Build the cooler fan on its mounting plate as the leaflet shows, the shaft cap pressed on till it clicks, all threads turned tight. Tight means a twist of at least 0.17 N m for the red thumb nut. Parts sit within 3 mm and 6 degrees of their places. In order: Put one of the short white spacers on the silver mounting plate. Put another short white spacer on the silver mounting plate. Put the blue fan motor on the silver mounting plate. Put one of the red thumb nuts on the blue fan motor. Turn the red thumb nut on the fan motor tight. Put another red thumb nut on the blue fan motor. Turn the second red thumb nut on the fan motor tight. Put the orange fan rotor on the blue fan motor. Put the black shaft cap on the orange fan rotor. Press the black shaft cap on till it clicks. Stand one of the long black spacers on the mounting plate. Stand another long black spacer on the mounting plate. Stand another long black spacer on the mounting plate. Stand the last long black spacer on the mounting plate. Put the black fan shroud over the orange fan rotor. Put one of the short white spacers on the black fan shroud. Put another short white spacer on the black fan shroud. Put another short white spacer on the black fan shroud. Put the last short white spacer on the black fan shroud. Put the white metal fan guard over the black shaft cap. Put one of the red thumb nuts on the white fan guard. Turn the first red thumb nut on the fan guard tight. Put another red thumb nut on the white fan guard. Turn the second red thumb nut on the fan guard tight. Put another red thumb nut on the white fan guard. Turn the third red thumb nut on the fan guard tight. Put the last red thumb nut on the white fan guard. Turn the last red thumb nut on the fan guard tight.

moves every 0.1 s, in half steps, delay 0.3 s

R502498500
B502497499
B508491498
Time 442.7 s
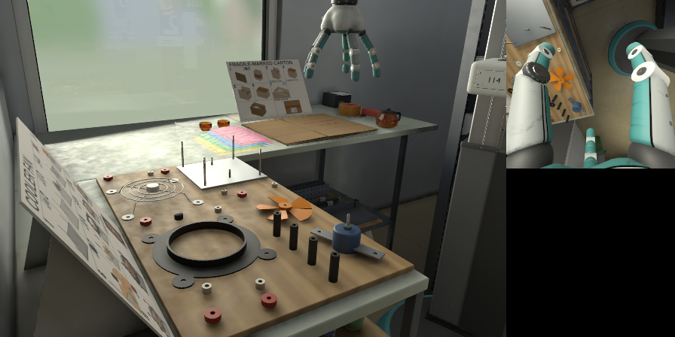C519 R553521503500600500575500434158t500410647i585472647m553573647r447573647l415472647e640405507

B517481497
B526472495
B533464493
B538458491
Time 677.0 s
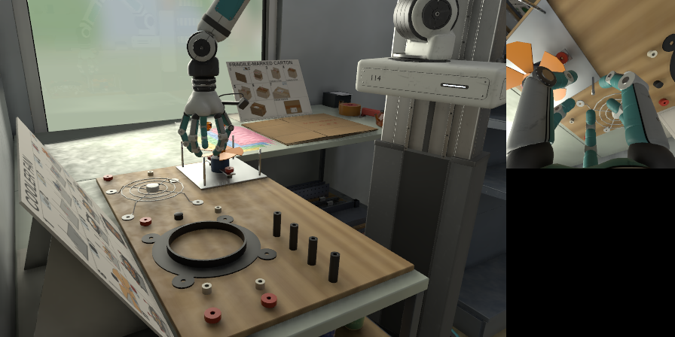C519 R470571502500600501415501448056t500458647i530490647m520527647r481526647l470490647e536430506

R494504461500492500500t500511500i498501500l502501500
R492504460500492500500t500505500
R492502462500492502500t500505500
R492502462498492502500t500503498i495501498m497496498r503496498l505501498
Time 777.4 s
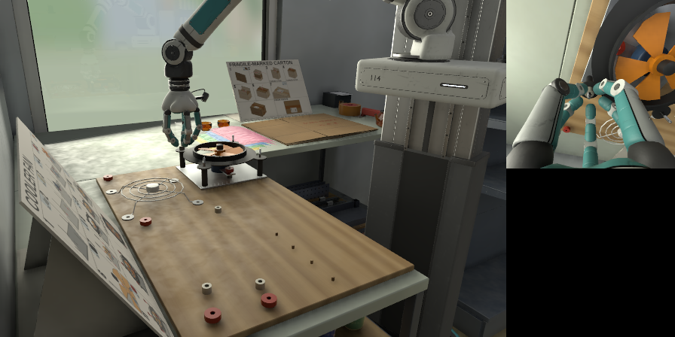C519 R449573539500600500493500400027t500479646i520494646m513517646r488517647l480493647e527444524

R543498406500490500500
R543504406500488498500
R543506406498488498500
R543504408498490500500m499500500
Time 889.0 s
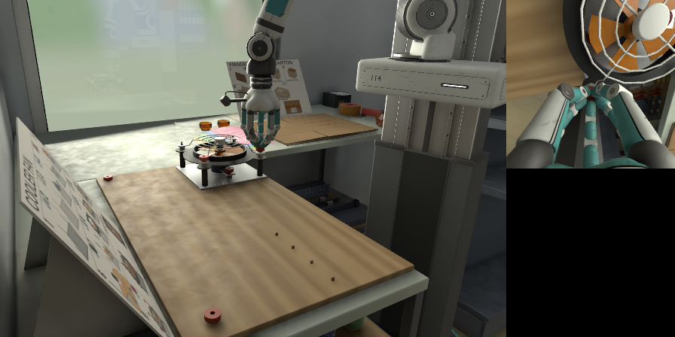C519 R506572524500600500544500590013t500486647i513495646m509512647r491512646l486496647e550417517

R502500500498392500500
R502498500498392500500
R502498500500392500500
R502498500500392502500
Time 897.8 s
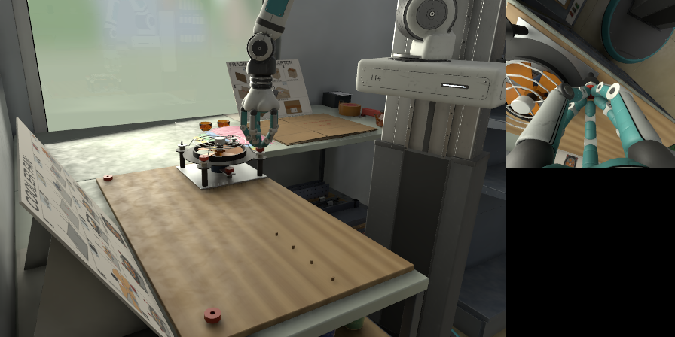C519 R506572524500600500539500408012t500486647i514495647m508511647r491511646l486496647e550417517

R502504500500412500500
R502512500500454500500
R502516500500508500500
R502510500500562500500
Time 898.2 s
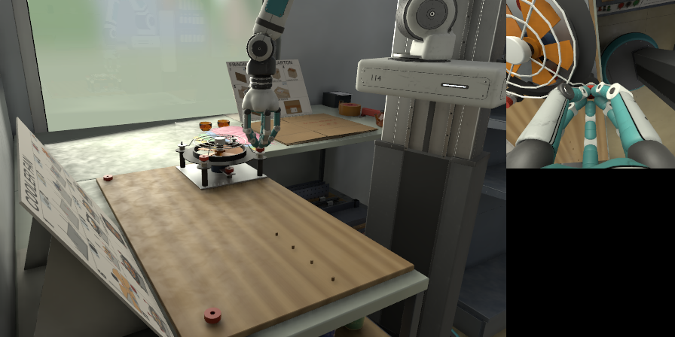C519 R506572524500600500588500453012t500486647i514495647m508511647r491511646l486496647e550417517

R502510498500594500500i500501500
R502510498500608500500l501499500
R502510498500610500500
R502510498500610500500
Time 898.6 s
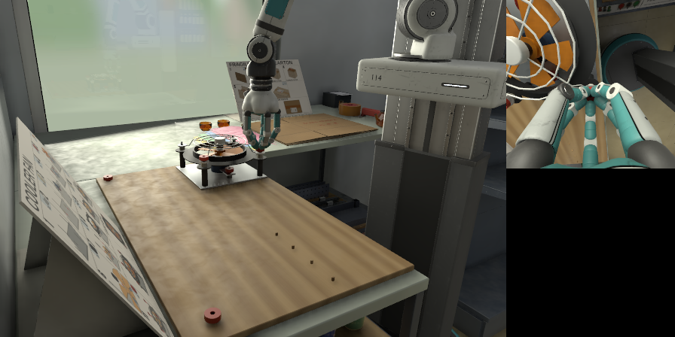C519 R506573524500600500573500432012t500486647i514495646m508511646r491511646l486496647e549418518

R502510498500610500500i500502501m500501501
R502510498500610500500l502499500
R502510498500610500500i500503501
R502510498498610500500
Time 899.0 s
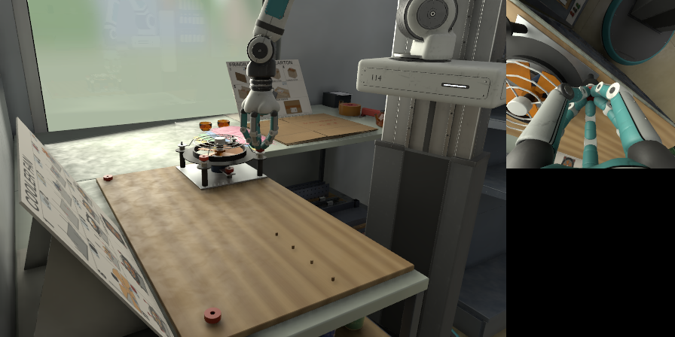C519 R506573524500600500503500400012t500486647i514494646m508511646r491511646l486496647e549418517

R502510498498610500500m501502501l502499499
R502510498500610500500
R502510498500610500500m502502501l503499499
R502510498500610500500
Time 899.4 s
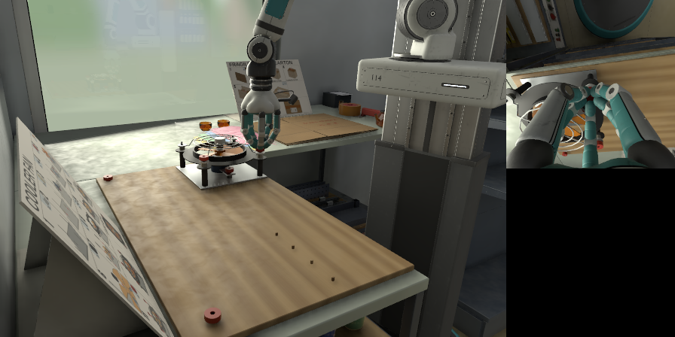C519 R506573524500600500431500428012t500486647i513495647m507511646r491511646l485496647e549418518

R502510498500610500500t500500499i502503500
R502510498500610500500m500499500
R502510498500610500500i502503501l504499499
R502508498500610500500l504499498
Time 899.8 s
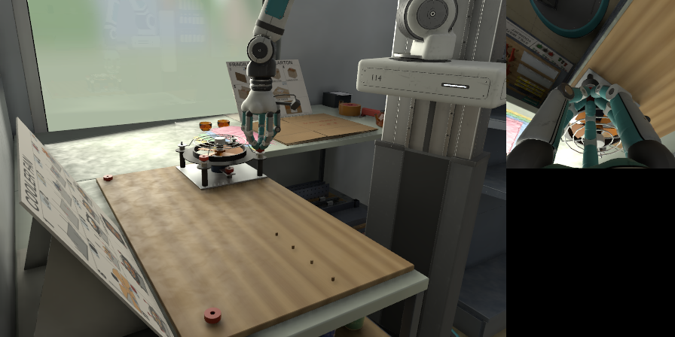C519 R506573524500600500400500498013t500486646i513495646m509513647r491511646l485496647e549418517

R502508498500610500500t500500501m499499499
R502508498498610500500i502502501r501500501l505499498
R502508498498610500500
R502508498500610500500l504499499
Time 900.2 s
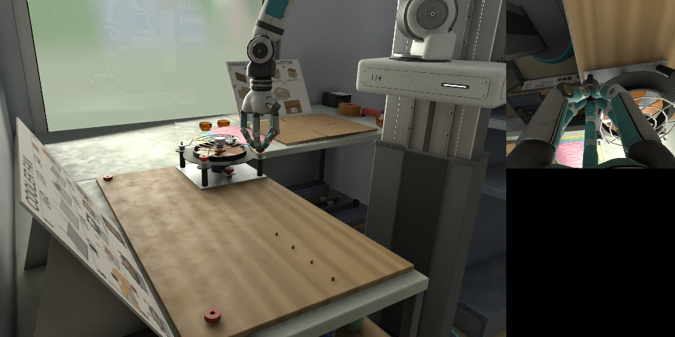C519 R506573524500600500428500570013t500486646i513496646m509512647r491512646l486496646e549418517

R502510498500610500500i502501501
R502510498500610500500i502501501
R500510498500612500500
R500510498500610500500m499499500
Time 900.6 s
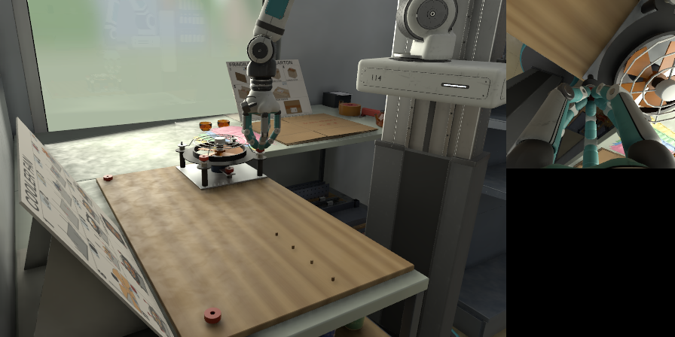C519 R506573524500600500499500600012t500486647i513497647m508512647r492512647l487496646e549418518

R502510498498610500500i502500501
R502508498498610500500r499499500
R502510498500610500500m499499499
R502510498500604500500
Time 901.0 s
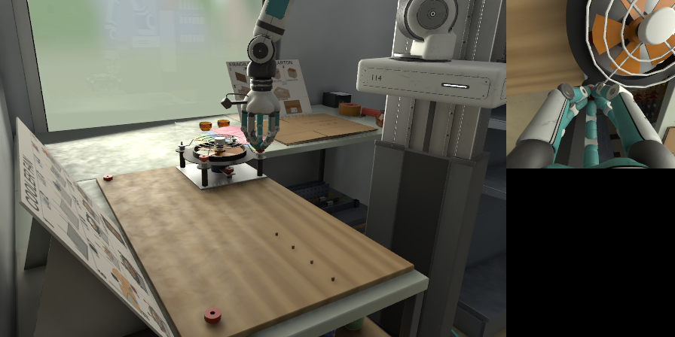C519 R506573524500600500563500577013t500486647i514497647m509512647r492512647l487496646e549418517

R502508498498566500500l502500500
R502508498498526500500l501500500
Ri501500501
Rr498499501
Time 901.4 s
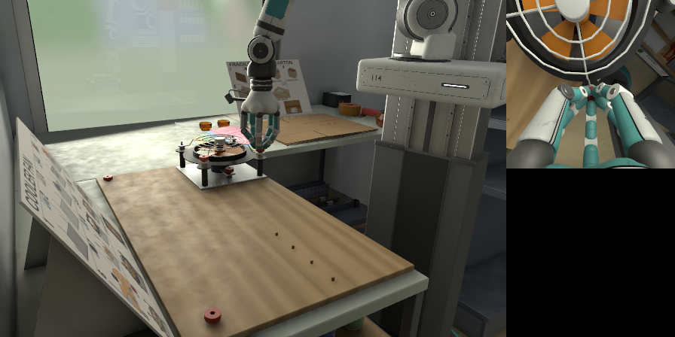C519 R506573524499600500599501514012t500486647i514496647m509511646r493512647l488495646e549418517

Rm498499500
R502498498i501499501l500501500
R502490498500494498500r497499500
R502490500500458500500i500499500r499500500l499501500
R500494500500418500500i499500499m499500499r501501499l499500500
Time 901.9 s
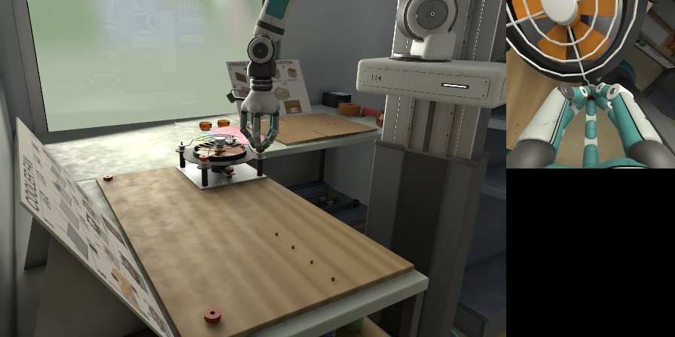C519 R506573524499600500600501510012t500486647i514496647m509511647r492511647l488495647e549418518

R502498500500398500500m501500500
R502498500500392500500m501501500
R502498500500392500500
R500498500500392500500
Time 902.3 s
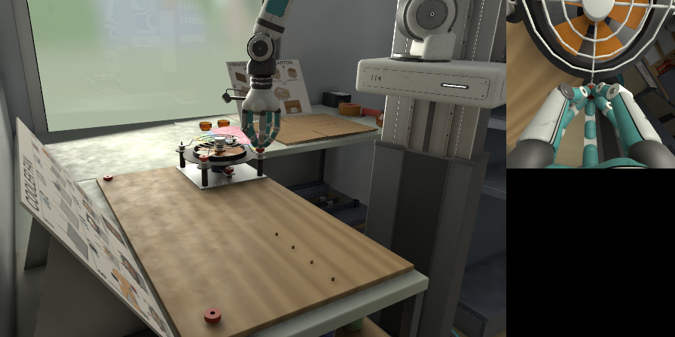C519 R506572524500600500583500556012t500486647i514496647m507511646r491511646l487496647e550417517

R500498500500392500500
R502500500498392500500
R502500500498394500500
R502500500500394500500
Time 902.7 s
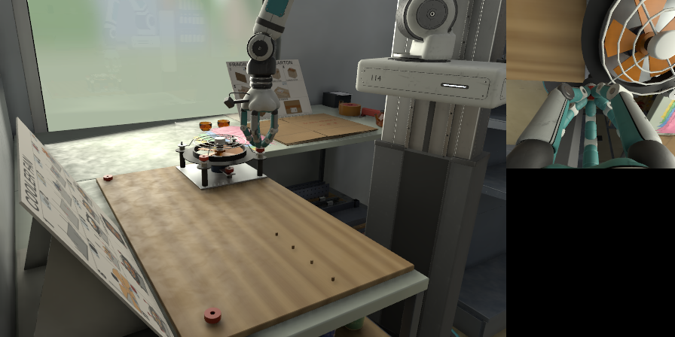C519 R506572524500600500518500598012t500486647i514496646m508512646r492512646l487496647e550417517

R502498500500392500500
R502498500500392500500
R500498500500392500500
R500500500500392500500
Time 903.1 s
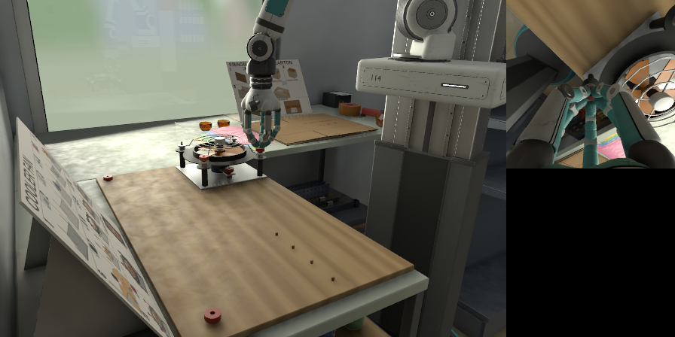C519 R506572523500600500443500582012t500486647i514496646m508512646r492512646l487496647e550417517

R502500500500392500500
R502498500500394500500
R502498500500394500500
R502498500498392500500
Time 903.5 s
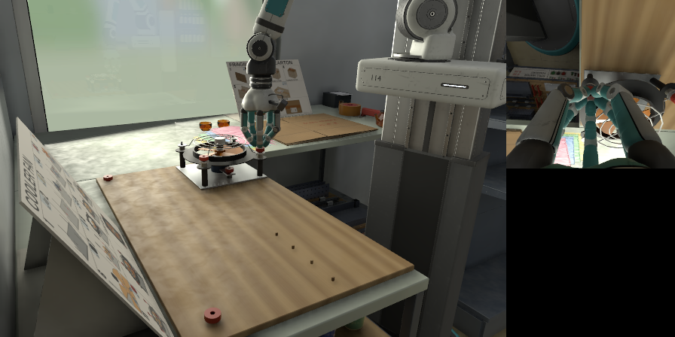C519 R506572524500600500401500516012t500486647i514496646m508512646r492512646l487496647e550417517

R502500500498392500500
R500500500500392500500
R502500500500392502500
R502498500500392502500
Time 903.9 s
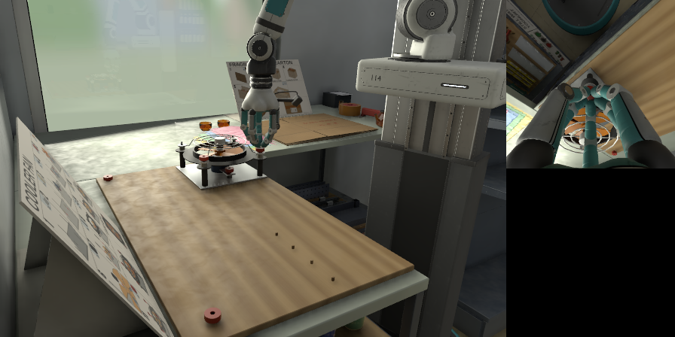C519 R506572524500600500419500442012t500486647i514496646m508512646r492512646l487496647e550417517

R502498500500394500500
R502498500500392500500
R502500500500392500500
R502498500500392500500
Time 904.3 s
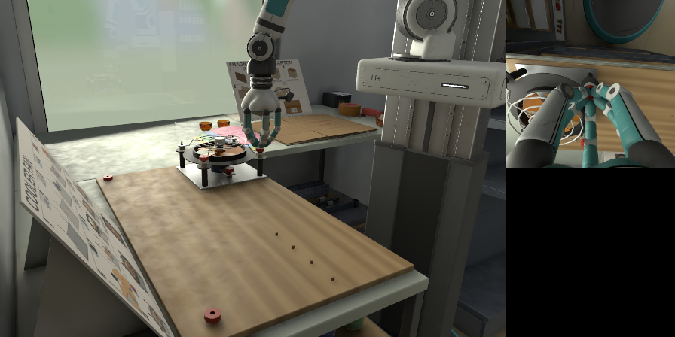C519 R506572524500600500484500401012t500486647i514496646m508512646r492512646l487496647e550417517

R500498500500392500500
R500498500500394502500
R502500500500394502500
R502506500500420500500
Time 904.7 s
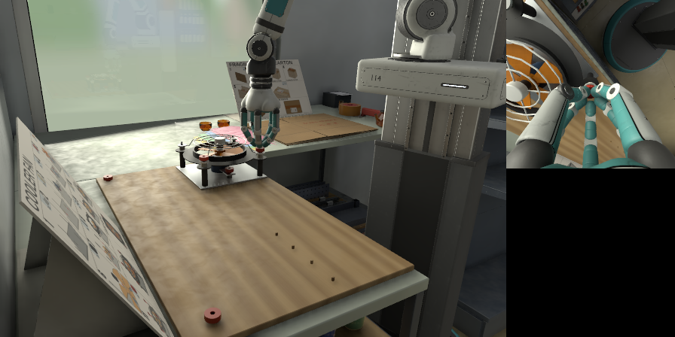C519 R506572524500600500560500420012t500486647i514496646m508512646r492512646l487496647e550417517

R502516500500462500500
R502518500500518500500
R502512500500568500500
R500510498500596500500
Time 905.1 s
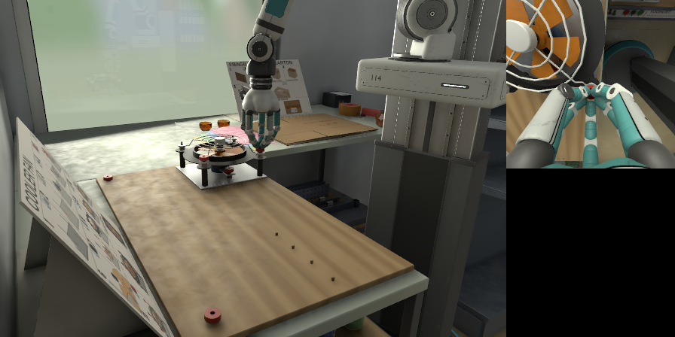C519 R506573524500600500593500463012t500486647i514496646m508512646r492512646l487496647e550418517

R500510498500606500500i502501502m501501502
R502510498500608500500i503501502
R502510498500606500500m502502502
R502510498500606502500i504501502m502502502
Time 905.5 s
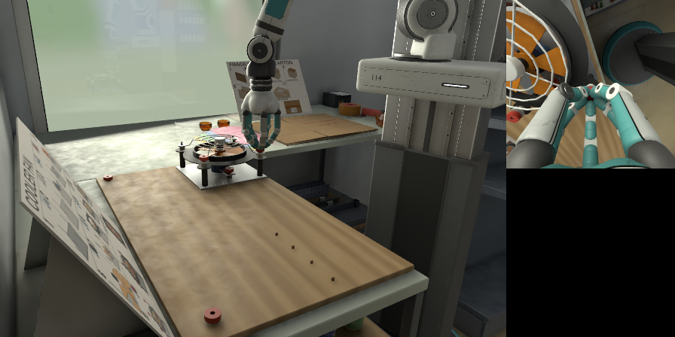C519 R506573524500600500564500424012t500486647i512495645m508511645r492512646l487496647e549418518

R502510498500608502500
R502510498500608500500i504502503m503503503
R502510500500606500500i505502503
R502510498500606500500
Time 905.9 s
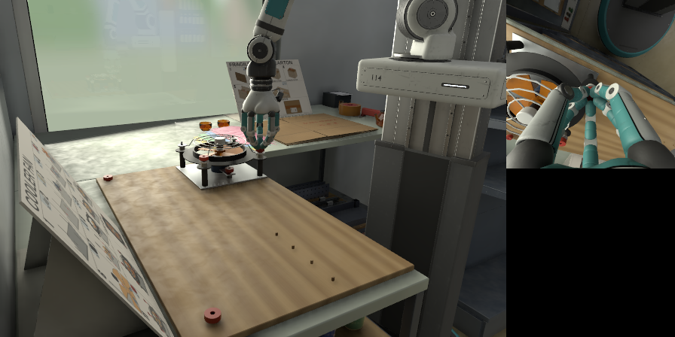C519 R506573524500600500493500400011t500486647i512495645m507510645r492512646l487496647e549418517

R502512498500608500500i506503503m504504503
R502512498500608500500i507503503
R502510498500608500500
R502510498500606500500i508503504m505505504
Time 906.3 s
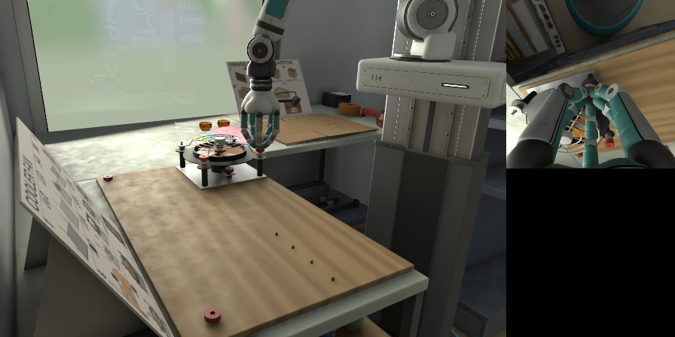C519 R506573524500600500426500433011t500486647i511495646m507510646r492512646l487496647e549418517

R502510498500606500500i509503504
R502510498500608500500i509503504m505506504
R502512500500608500500i510503504m505506504
R500512500500608498500m504507504
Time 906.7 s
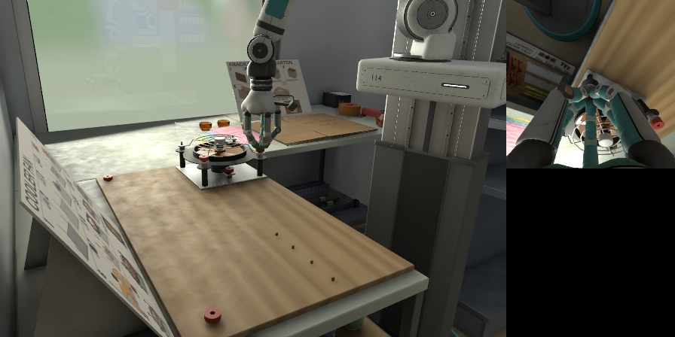C519 R506573524500600500401500513011t500486647i511495646m507510646r492512646l486496647e549418518

R502510500498608498500i498500498
R504510501498606498500i494499497m503510505r500499500l502498499
R504510501500606498500m503511505r500498500l503497499
R504510499500608498500i495500498m503512505
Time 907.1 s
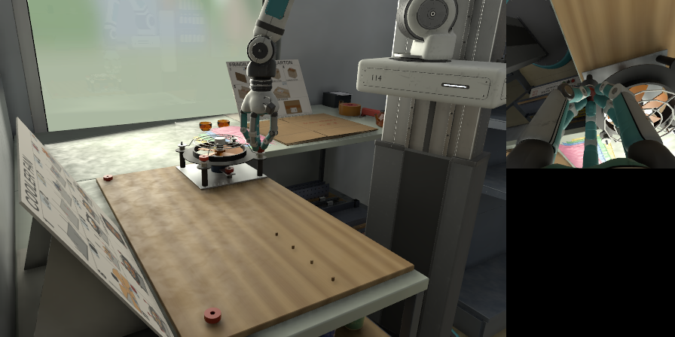C519 R506573524500600500438500578012t500486647i520497650m511506645r491513647l485498647e549418518

R506510499500608500500m500515505r499497499l504496499
R506510499500582500500m502514506r498495500l505496499
R506510499498540498500m501514506r497495499
Rm501515506r497494499l504498499
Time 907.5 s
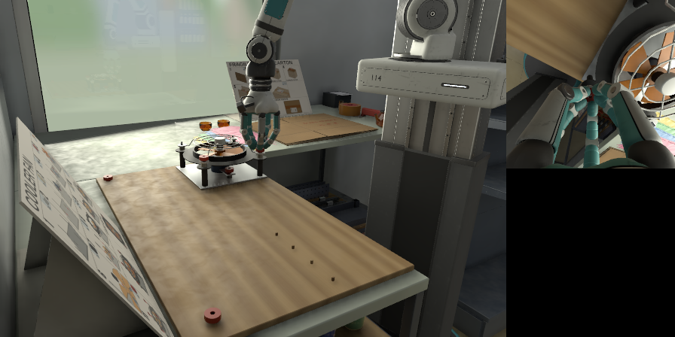C519 R505573524499600500510500600012t500486647i516494648m511507645r494514647l485496647e549418517

Rm501516506l503499499
Rm500516506r496493499l503500499
R506506499t500496500i502500499m502520506r494496498l499499499
R506498499t500493500i505499499m505525505r491499498l495498499
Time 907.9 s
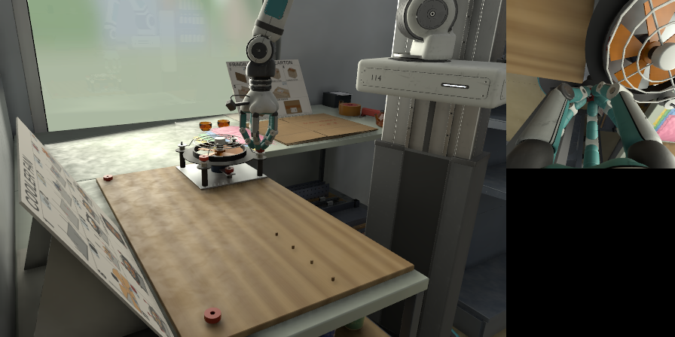C519 R505573524500600500526500597013t500486647i515495647m510508645r493515647l486494647e549418518

R506494499500486500500t500492500i507498500m507526505r491501498l492498499
R502492500500462500500t500495500m503501498r497506500l493499500
R502496500500446500500m500490496r501506501l496500501
R502500500500442500500m499488497l498501501
R502502500500456500500m499493498
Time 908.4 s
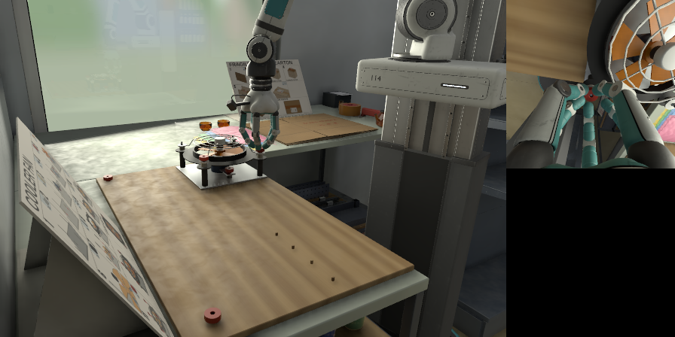C519 R506573524500600500522500598032t500480647i518494646m513529651r486512645l483493646e550418517

R500508500500476500500
R500512500500488500500
R502514500500490500500
R502510500500486500500
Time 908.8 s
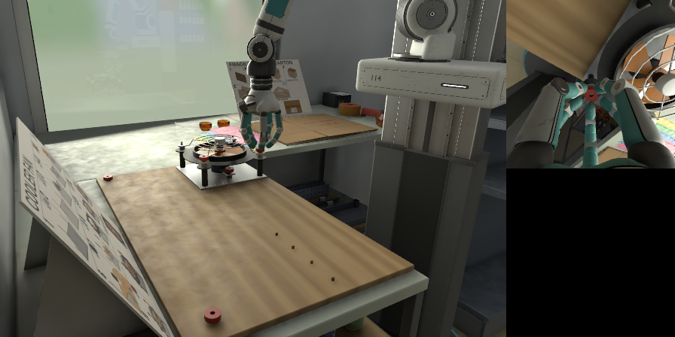C519 R506573524500600500485500599030t500477647i522493647m514520647r487518646l479493647e550418517

R502508500500476500500
R502504500500478500500
hold
R500500500
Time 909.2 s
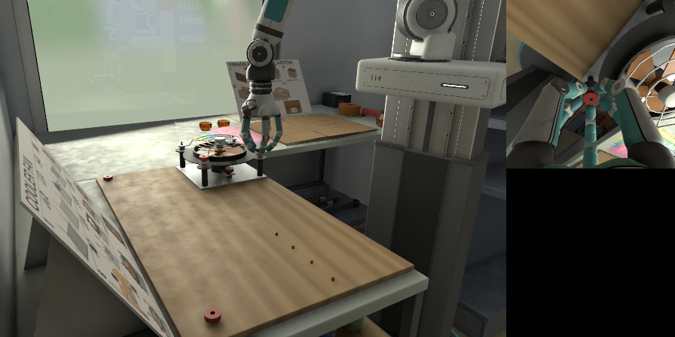C519 R506575524500600500475500597029t500477647i522493647m514519647r487518646l478493647e547420518

Rt500501500i499501500
Rt500504500i496502500m499497501r502498501l504501500
R500500500498498500500t500506500i495502500m499496501r504495501l505501500
Rt500506500i494502500m498496500r503496500l505502500
R502500500500500500500t500506500i494502500m497494500r501499500l505502500
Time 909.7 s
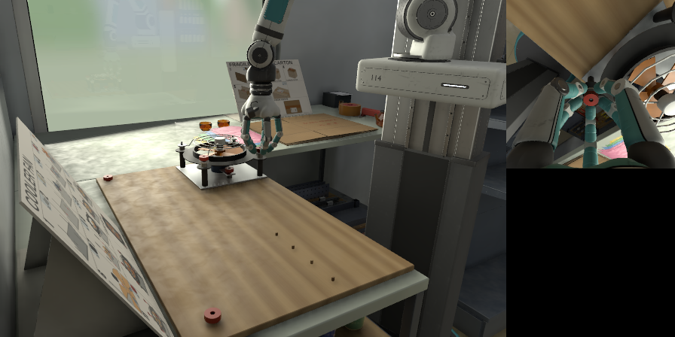C519 R506576524500600500466500594028t500478647i521493647m512518646r487518646l479493647e547420518

Rt500502499i497501499m499496499r503496498l503501499
Rt500508495i488504493m494489493r509488493l511504493
Rt500514490i480506486m489482486r514481486l520506486
Rt500515491i479507486m489481486r514481486l520506487
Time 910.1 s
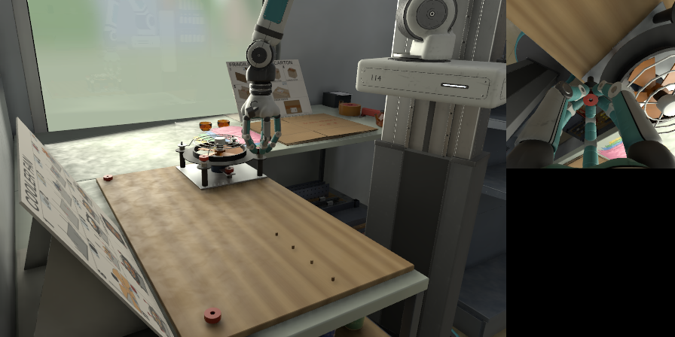C519 R506576524500600500465500594021t500483648i517495648m510516648r488516648l482494648e547420518

R502498498500506500500t500512493i484506489m492485490r512485489l516505490
R502498498500516500500i485506490r512486490l516505491
R502498498500522500500t500511494l516504491
R502498500500524502500t500513493i482508489m489483489r513483488l518504490
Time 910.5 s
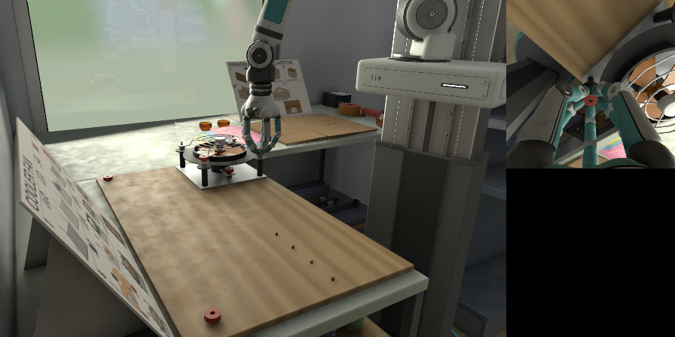C519 R506576524500600500466500594018t500484646i515494647m509515646r488514647l484495646e547420518

R500498500500524502500t500515492i480510487m487482487r513481487l520504488
R500498498500524500500t500516491i478511485m485481485r513479485l523504486
R500498498500524500500i478512484m484482485l523503486
R500498500500526500500l523502486
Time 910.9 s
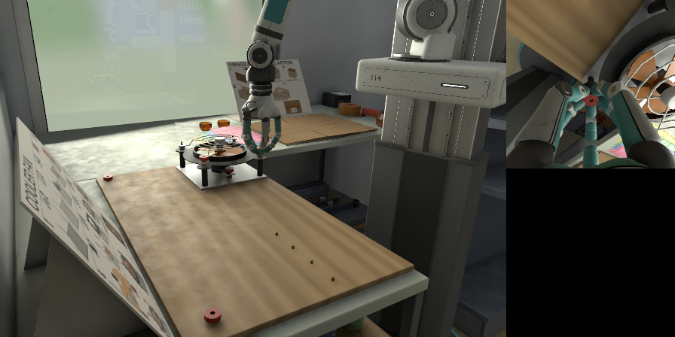C519 R506576524500600500479500598018t500484646i515493646m511514647r490515647l483496646e547420518

R500498500500526500500i479513484m483482484l523501486
R500498500500526500500
R500498500500524500500i479514484r511478484l523500486
R502498500500524500500
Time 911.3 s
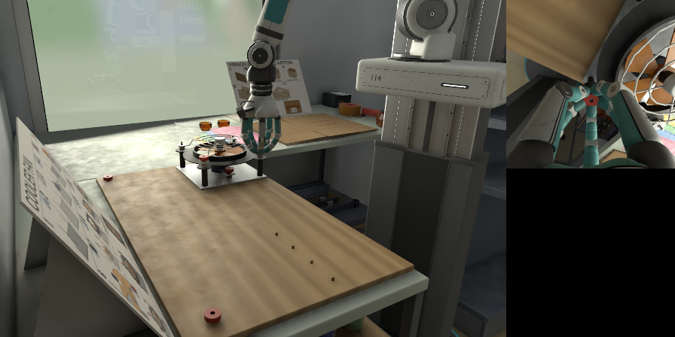C519 R506576524500600500499500600018t500484646i515492646m511513646r491515647l484497646e547420518

R502498500500526500500i480515485m482483485r511478485l523499486
R502498498500526500500
R502498498500520500500
Ri480516484l524498486
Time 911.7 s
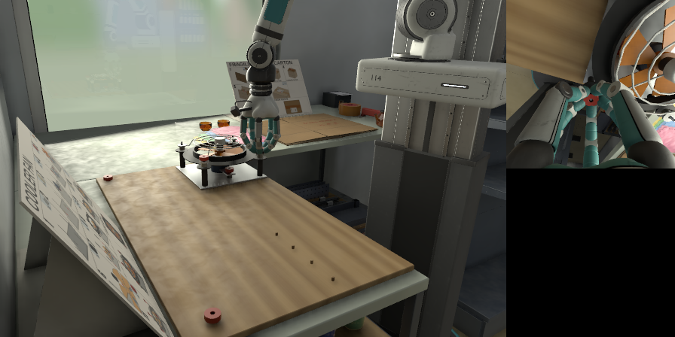C519 R506576524500600500516500599018t500484646i515493646m511513646r491515646l484496646e547420518

hold
Ri480517484m480484484
Rt500515491i479514484m482483485r511480486l522501486
Rt500507496i490507494m491492494r505489494l511500494
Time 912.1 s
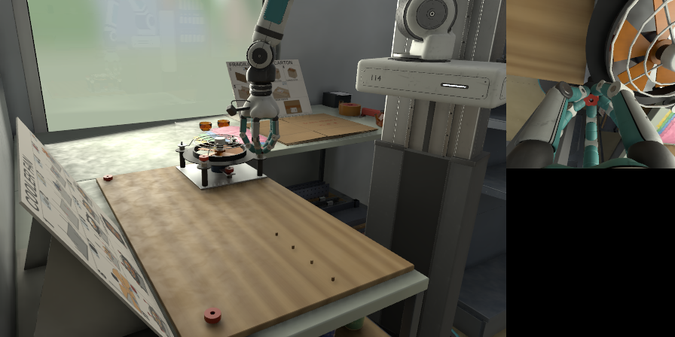C519 R506576524500600500527500596018t500485646i516493646m511514646r491515646l484496646e547420518

Rt500499500i500499500m501499500r501501500l500501500
Ri501499500m502499500l499500500
R502498500m501500500r501501500
Rt500500499i500500499m501500499r500500499l500499499
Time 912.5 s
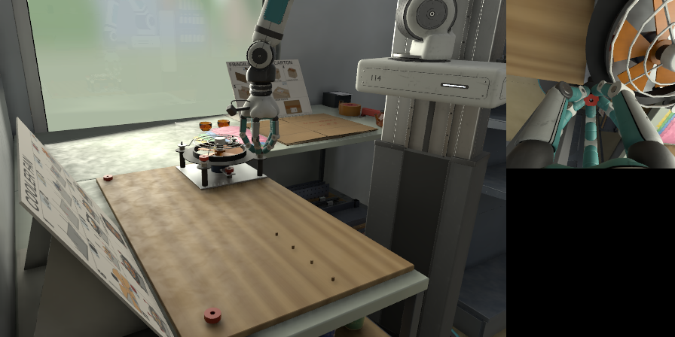C519 R506576524500600500527500596021t500483646i517493647m511515647r490516647l483495646e547420518

Rt500499499i501500499m501501499r500501499l499499499
Rt500496499i503499499m502502499r498503499l497498499
Ri504499500m502502500l497499500
Rt500497500i502500500m501501500r499501500
Rt500499501i502500501l499500501
R500498500500478502500
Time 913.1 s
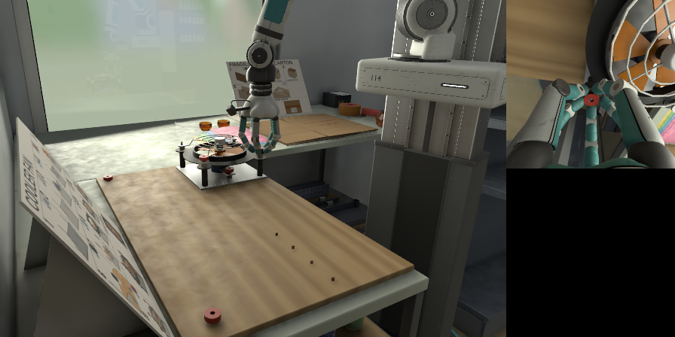C519 R506576524500600500527500596026t500480645i519492646m513517646r489518646l481494645e547420518

R500498500500444502500
R502498500500422500500
R502500500500416500500i500501500r499500500
R502500500500438500500m499501500l500499500
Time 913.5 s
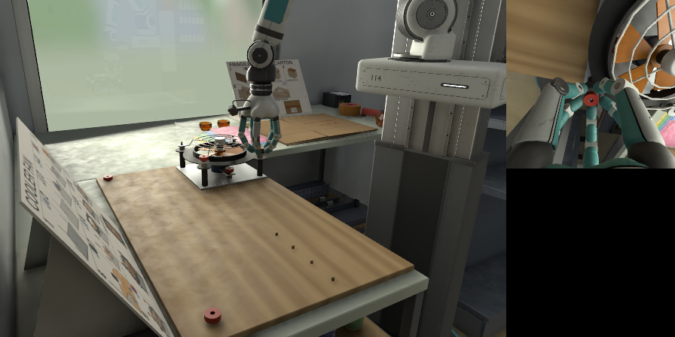C519 R506576524500600500509500600028t500478646i521492646m514517646r488519646l479494646e547420518

R502498500500470500500t500499500
R500498500
Rt500500501r499500500
Rt500504500i497501500m500497501r501497500l503501500
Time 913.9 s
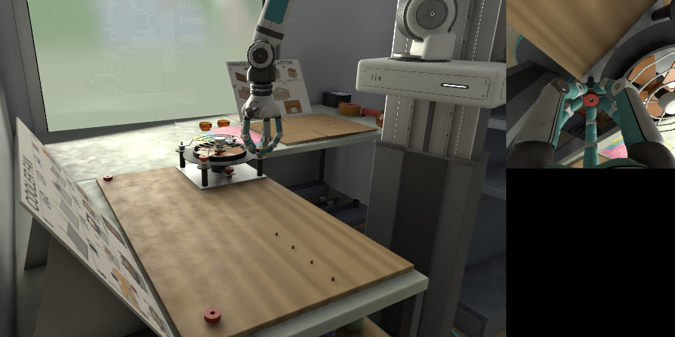C519 R506576524500600500465500594028t500478646i521493646m512518646r487519646l479493646e547420518

Rt500505500i496502500m499497501r503494500l504502500
Rt500506499i496502500m499496500r505492500
Rt500505500i495502500m498495500r503496500l500501500
Rt500500499i495501500m500499500r500501500l499500500
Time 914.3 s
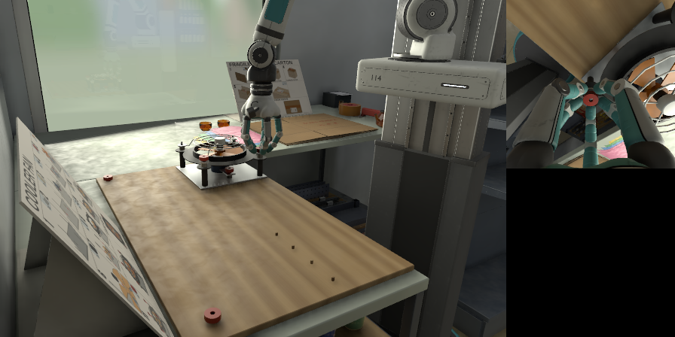C519 R506576524499600500465500594024t500481647i519494647m511517647r488517647l481494647e547420518

Rt500504498i495501497m497495497r504494496l505502497
Rt500510494i487504492m492487492r510486491l515505492
Rt500516491i481506487m488481487r515480486l522507487
R502500498500506500500t500516490i479507486m488480485r515479484l522508486
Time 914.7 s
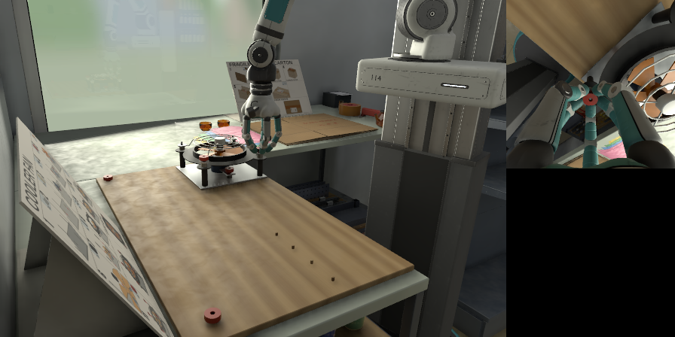C519 R506576524500600500465500594021t500482647i516495647m510516647r489515647l481494647e547420518

R502500498500516500500t500517490m487480485r515479484l522509486
R502498498498522500500i479506486l521509487
R502498498498524500500t500516491
R502498498500526500500
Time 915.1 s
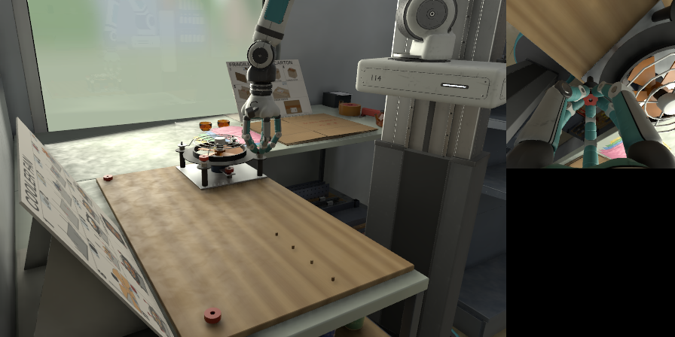C519 R506576524500600500468499595018t500484646i516495646m509515646r490514647l484494646e547420518

R502498498500526500500
R500498498500524500500i479509485m483483485r512477484l521506487
R500498498500524500500
R500498500500526500500m481484485r510476485l521503488
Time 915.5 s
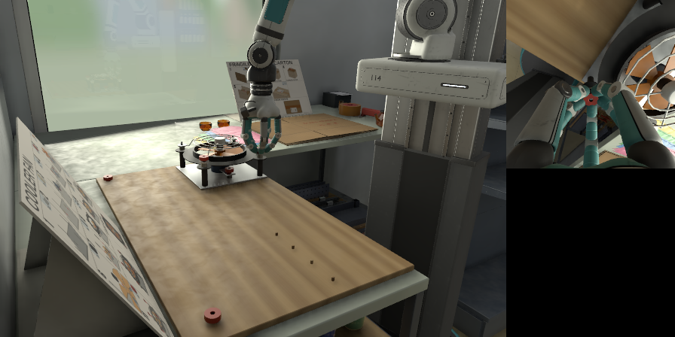C519 R506576524500600500488500599018t500484646i515494646m512513646r492515646l484496645e547420518

R500498500500526500500
R500498498500526500500i480511486m480485485r508475485l521501488
R502498498500526500500t500517490i481513486m479485484
R502498498500526500500i482514486r506474484l522499487
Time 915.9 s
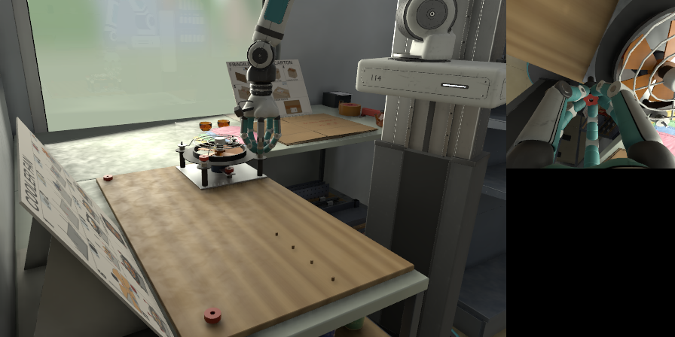C519 R506576524500600500503500600018t500483646i515493646m513513646r493516646l484497646e547420518

R502498498500526500500
R502498498500520500500i483516486r505472484l523497487
Rm479486485r504472484l523496487
Ri484517487l523495487
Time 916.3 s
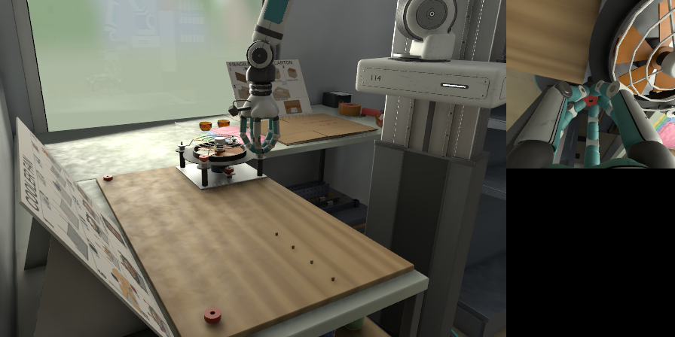C519 R506576524500600500523500597018t500484646i514492645m512513646r494516646l483498646e547420518

hold
Rt501516491i484516487m481485486l523497487
Rt500508496i492506495m491493494r504488494l511499495
Rt500500499i500499500m501500500r501500500l500501500
